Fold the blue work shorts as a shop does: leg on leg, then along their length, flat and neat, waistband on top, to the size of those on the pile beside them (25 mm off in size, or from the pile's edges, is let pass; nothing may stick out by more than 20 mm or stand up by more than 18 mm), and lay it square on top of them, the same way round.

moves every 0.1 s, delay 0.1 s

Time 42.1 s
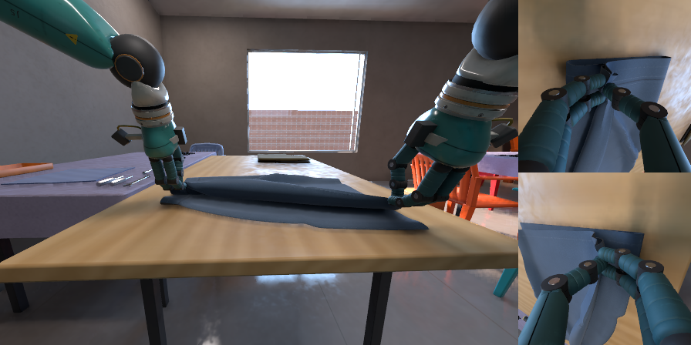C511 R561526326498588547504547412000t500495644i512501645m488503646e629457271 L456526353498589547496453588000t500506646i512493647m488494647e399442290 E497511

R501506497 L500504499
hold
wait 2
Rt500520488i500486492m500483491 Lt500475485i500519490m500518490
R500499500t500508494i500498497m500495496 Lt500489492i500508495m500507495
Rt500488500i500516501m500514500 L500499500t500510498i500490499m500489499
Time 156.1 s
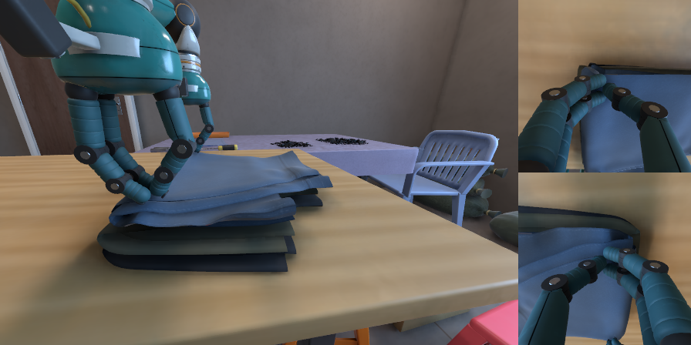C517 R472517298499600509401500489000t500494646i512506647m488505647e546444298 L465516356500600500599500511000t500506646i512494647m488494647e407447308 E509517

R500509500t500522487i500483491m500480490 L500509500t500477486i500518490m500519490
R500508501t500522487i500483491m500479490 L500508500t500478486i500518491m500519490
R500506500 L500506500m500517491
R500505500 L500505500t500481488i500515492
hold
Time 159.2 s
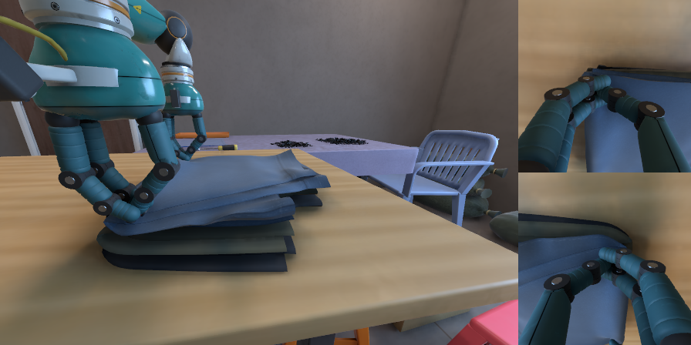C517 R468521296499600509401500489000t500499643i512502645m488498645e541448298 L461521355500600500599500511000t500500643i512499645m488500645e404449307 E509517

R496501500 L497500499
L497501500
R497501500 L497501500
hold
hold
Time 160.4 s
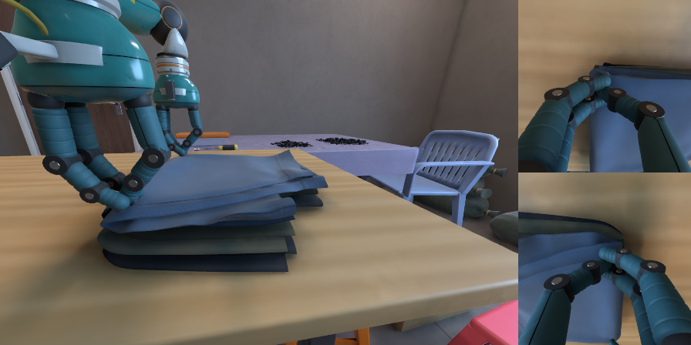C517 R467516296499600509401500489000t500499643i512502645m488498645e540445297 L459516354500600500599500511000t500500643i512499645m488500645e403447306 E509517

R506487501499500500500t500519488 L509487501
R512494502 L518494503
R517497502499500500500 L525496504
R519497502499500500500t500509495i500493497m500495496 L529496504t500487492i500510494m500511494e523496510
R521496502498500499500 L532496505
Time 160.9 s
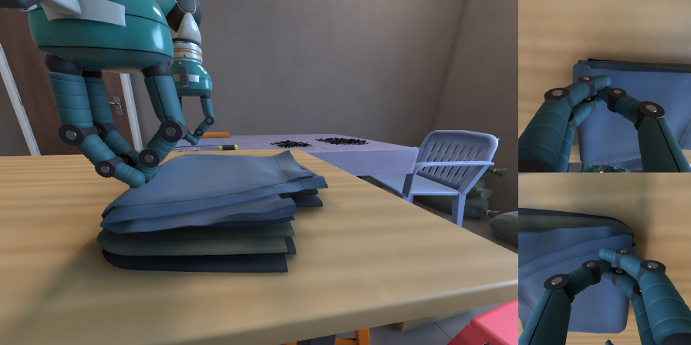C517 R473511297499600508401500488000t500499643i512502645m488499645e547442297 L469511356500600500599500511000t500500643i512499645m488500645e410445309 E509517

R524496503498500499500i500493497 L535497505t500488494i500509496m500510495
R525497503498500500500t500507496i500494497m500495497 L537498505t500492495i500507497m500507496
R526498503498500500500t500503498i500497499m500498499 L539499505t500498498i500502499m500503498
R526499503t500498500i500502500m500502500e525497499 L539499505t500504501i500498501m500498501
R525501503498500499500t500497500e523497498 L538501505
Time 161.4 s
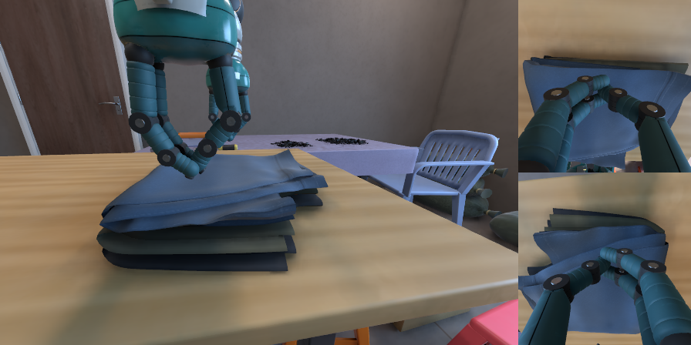C517 R486510298499600504401500488000t500498643i512503646m488501646e559442298 L488510358500600500599500511000t500501643i512497645m488498645e425445314 E509517

R525502503t500498500i500501500m500502500 L538502505i500498501
R524503503498500500500 L535504505m500499500
R522502503498500500500m500502501 L533502505
R520503502 L529504504t500502500
R517503501499500499500t500498500 L525504504i500498500m500499500
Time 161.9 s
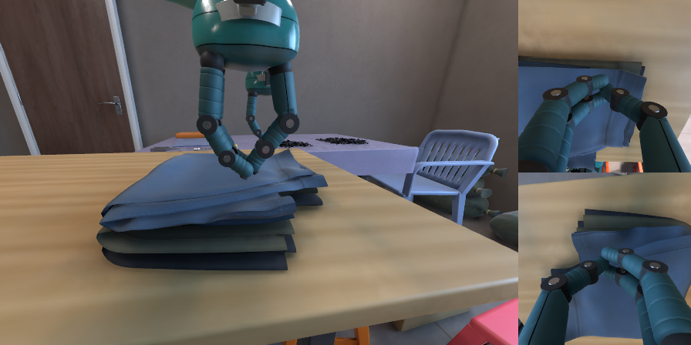C517 R500511299500600501401500488000t500497643i512505646m488503646e574443297 L509511361500600500599500511000t500503643i512496646m488497646e448449317 E509517

R513503501 L520503503
R507504500 L512504501
R502506500m500502501 L504506501m500498501
R500508499 L501508501
R500510498 L501510500
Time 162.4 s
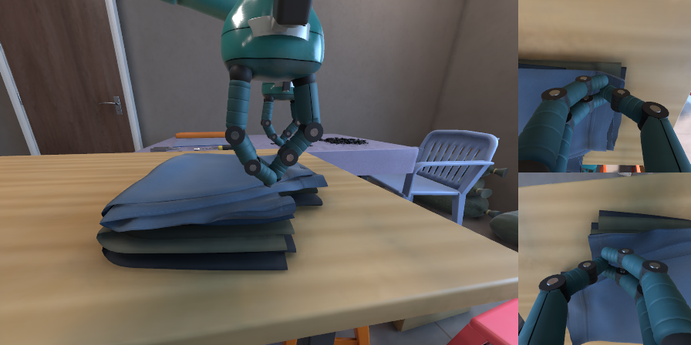C517 R504514300500600500401500488000t500495643i512505645m488503646e577445296 L515514362500600500599500511000t500503643i512495645m488497646e455451317 E509517

R500511498 L501511500
R500512498 L501512500t500502501
R500512498i500499500 L501512500
R500510499m500498500 L502511500t500498499i500503499m500502499
R500508499t500508496i500493497m500491496 L502509500t500489494i500510496m500509496
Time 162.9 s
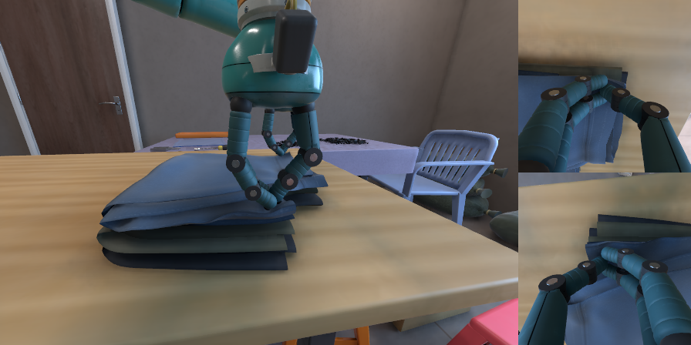C517 R504520299500600501401501488000t500495643i512504646m488504646e577448297 L516520362500600500599500511000t500503643i512495646m488497646e455455317 E509517

R500506499t500517491i500487493m500484492e500501501 L501506500t500480488i500517491m500516491
R501504498t500521488i500484491m500481490e500500500 L501504500m500516491
R501502497t500520489i500485492e501500500 L502502500
R501501497e501500500 L503502500
R501500497499500500500e501500500 L504501501t500483490
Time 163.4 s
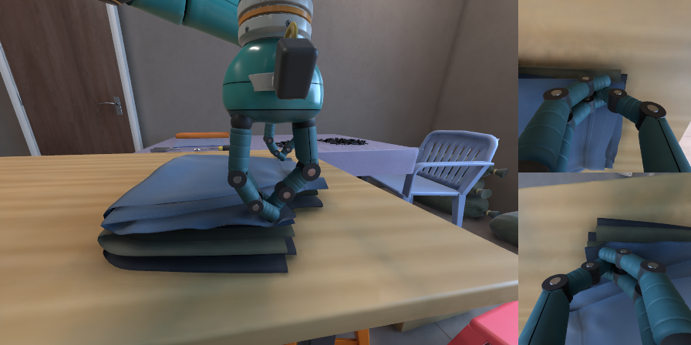C517 R504522298500600501401500488000t500499642i512502644m488500645e577449297 L517522362500600500599500511000t500499641i512498644m488499645e457456317 E509517

R501501497m500483491e501500500 L503501500m500515492
R501501497t500518489m500482490e500500500 L503501500
Re500500500 Lt500483490i500515493m500516492
hold
R500500499
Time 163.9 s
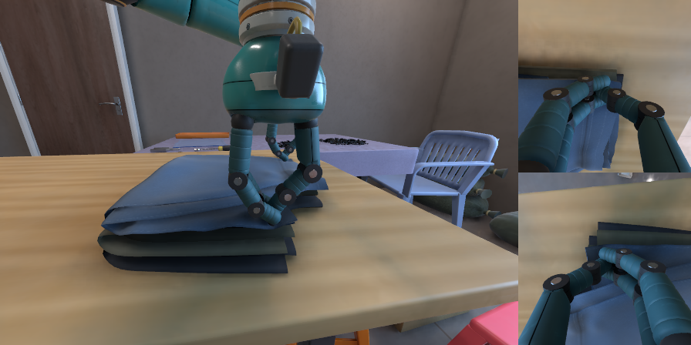C517 R504522296500600500401500488000t500500642i512502645m488500645e577449297 L518522362500600500599500511000t500499642i512498645m488499645e458457317 E509517

Li500515492
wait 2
R500494500t500513492i500489494m500487493 L500494500t500488492i500511494m500511494
R500488500t500493500i500508500m500507500 L500488500t500508500i500492500m500493500
R500485501t500472504i500523503m500524502 L500485500t500530504i500471502m500471502
R500485500t500466503i500529502m500530501 L500484500t500536504i500465502m500465502
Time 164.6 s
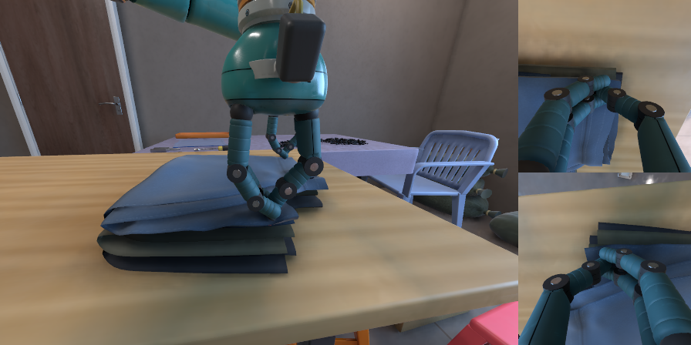C517 R504520296500600500401500488000t500499642i512503645m488501646e577448297 L518520362500600500599500511000t500500642i512497645m488498645e458455317 E509517

R500485500t500471503 L500484500m500470501
R500485500t500482500i500519500m500521500 L500485500t500519500m500483499
R499489502t500491500 L496488499m500493499
R497492503m500508500 L491491497
R494492503 L487492496
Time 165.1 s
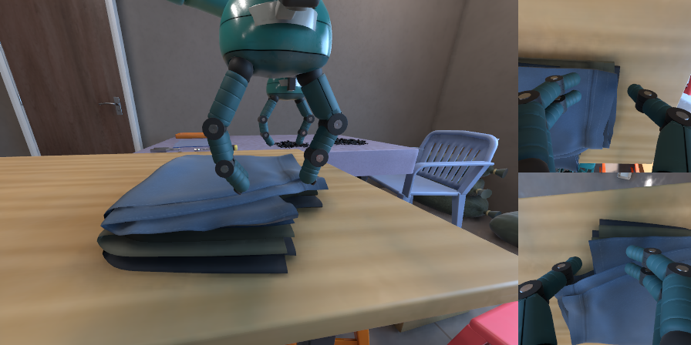C517 R504512297500600500401500488057t500462645i512536647m488535647e577444296 L516512361500600500599500511059t500538646i512463647m488463646e455450316 E509517

R493490504 L485491496
R494489504 L483488495
R493487505e493492499 L480487494
R492486506e492490498 L478486493e476486498
R491486506 L478485493
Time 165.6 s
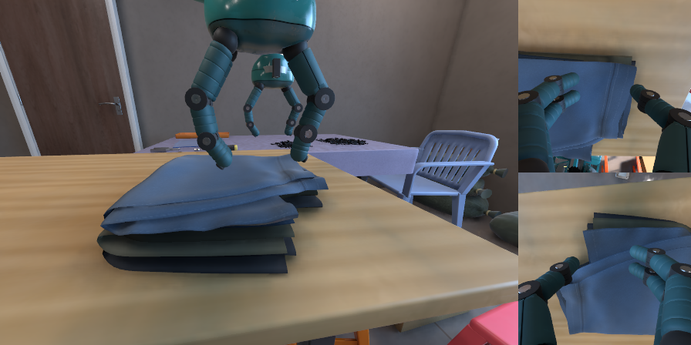C517 R500505299500600500401500488059t500461645i512537647m488537647e574440295 L507505359500600500599500511060t500539645i512463647m488462646e443444316 E509517

R491485506 L478485493
R492485506 L478485493
R492486506 L479486493
R492487505 L480486494
R493488504 L482488495
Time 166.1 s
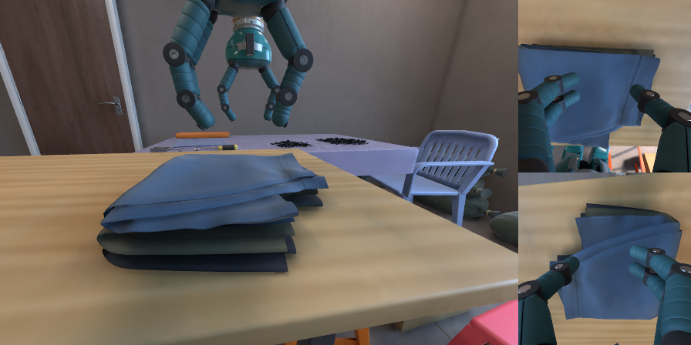C517 R495497302500600500401500488060t500461645i512537647m488537647e569436295 L495497355500600500599500511060t500539645i512463647m488462646e430439313 E509517

R494490504 L484490495
R495491504 L486491496
R496493503 L490493497
L494496498
hold
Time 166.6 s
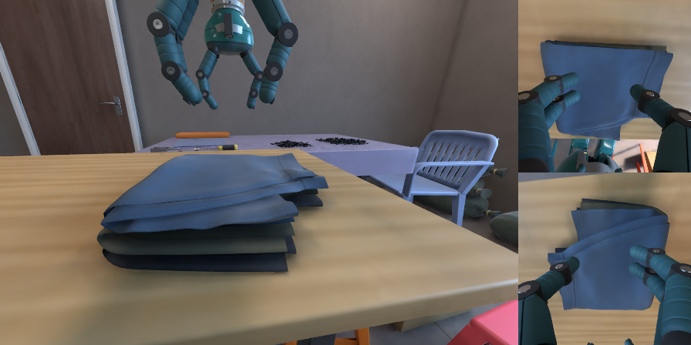C517 R493492304500600500401500488060t500461645i512537647m488537647e566435295 L487492353500600500599500511060t500539645i512463647m488462646e424437311 E509517

hold
hold
R503498500t500492500i500509500m500509500 L497499497t500508500i500491499m500491500
R507497500t500483500i500517500m500517500 L493497494t500516500i500483499m500483500
R510496500t500477500i500524500m500524500 L490495492t500522500i500476500m500477500
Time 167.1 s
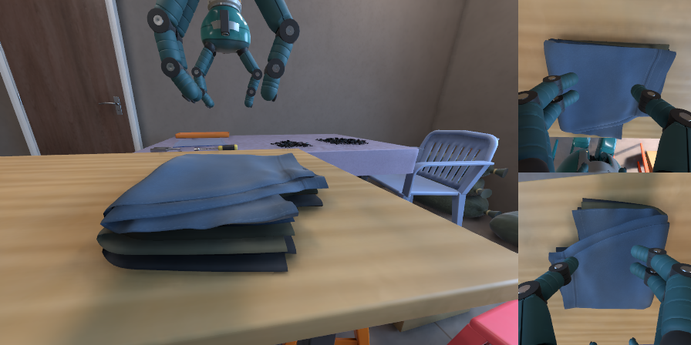C517 R494491304500600500401500488073t500454646i512544647m488544647e568434295 L485491351500600500599500512073t500546646i512456647m488455647e422436311 E509517

R512495500t500474500i500525500m500524500 L488495490t500528500i500473500m500474500
R514493500t500478499i500518500m500518500 L485494489t500519501i500483501m500481501
R515493499t500487500i500511500m500511500e514494495 L483493487i500489500
R517492499i500507499m500508499 L481492485t500506499i500494499m500494499
R519491500t500498500 L480491483i500496499m500497499
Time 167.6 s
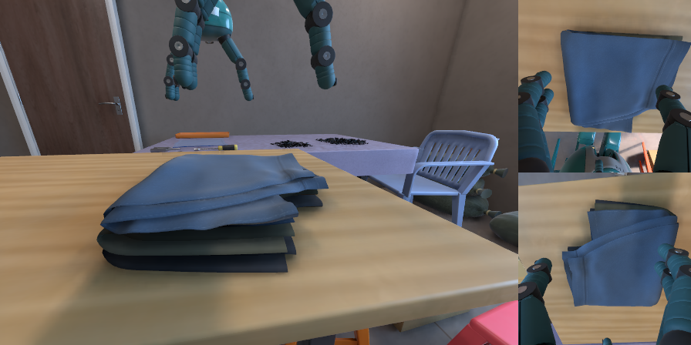C517 R502488304500600500401500488126t500426646i512571647m488571647e576433292 L477488345500600500599500512126t500573646i512429647m488428647e412435306 E509517

R521491500 L478491482t500503499
R522491500m500501500 L477490481
R523490499i500501500 L476490480i500499500e476494482
R524490499 L475490480
R524490499 L474489480
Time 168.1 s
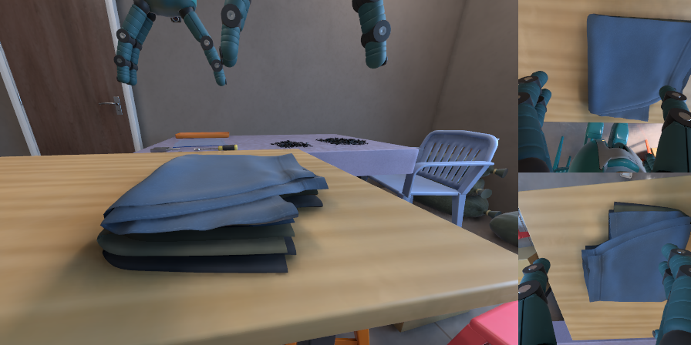C517 R514483304500600500401500488126t500424645i512574646m488574647e587432288 L464483334500600500599500511126t500576645i512426646m488426646e398432297 E509517

R523490500 L475490480
R522490500e518495488 L476490481
R522490500 L476490481
R521490500 L478490482
R520491500 L479491483
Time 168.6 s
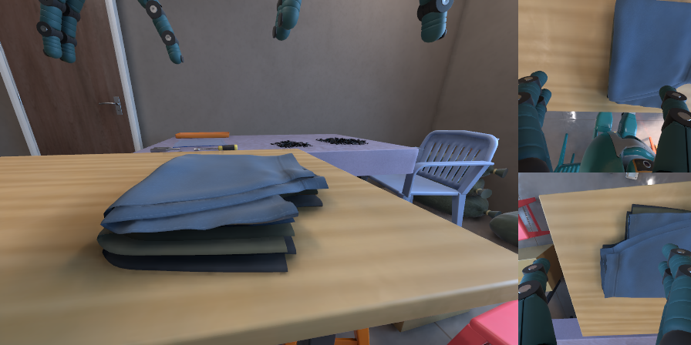C517 R527477303500600500401500488126t500424645i512574646m488574647e598430282 L450477324500600500599500512126t500576645i512426646m488426646e386433286 E509517

R518492500 L481492485
R516493500 L483493486
R514494499 L485494488
R513495499 L487495489
R510495500 L489496491
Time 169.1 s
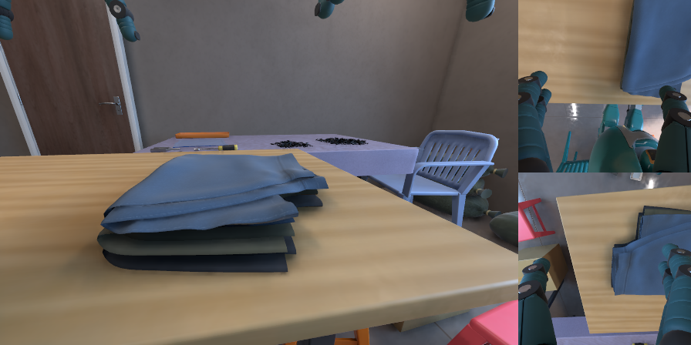C517 R536473303500600500401500488126t500424645i512574646m488574647e604431277 L441473316500600500599500511126t500576645i512426646m488426646e379435278 E509517

R508496500 L491496494
L495498497
hold
hold
hold
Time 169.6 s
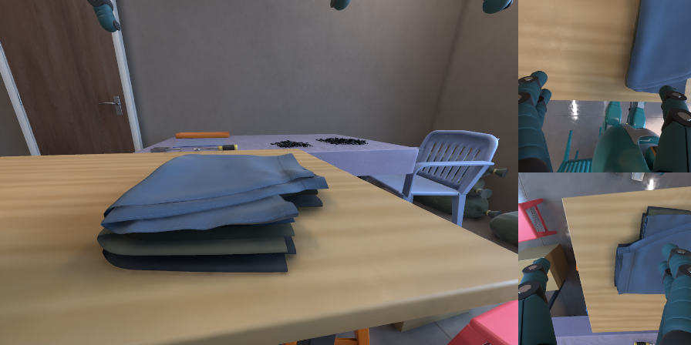C517 R538472303500600500401500488126t500424645i512574646m488574647e605431276 L438472314500600500599500511126t500576645i512426646m488426646e378436275 E509517

hold
hold
hold
hold
hold
